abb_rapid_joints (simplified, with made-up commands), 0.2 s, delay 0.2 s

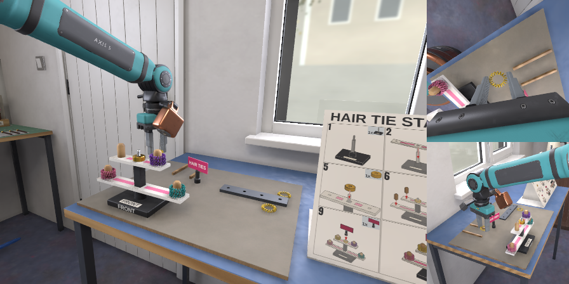R joints 10 7 102 0 71 100, 707 -114 863, 0 0 -100, 94 -34 0, 38. Camera 124 -531 1059, 91 35 -23, 36 -93 3
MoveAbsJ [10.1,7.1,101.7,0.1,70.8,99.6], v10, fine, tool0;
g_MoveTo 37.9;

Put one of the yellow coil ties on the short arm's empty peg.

MoveAbsJ [11.7,-1.7,104.0,0.2,77.3,94.7], v300, fine, tool0;
g_MoveTo 33.4;
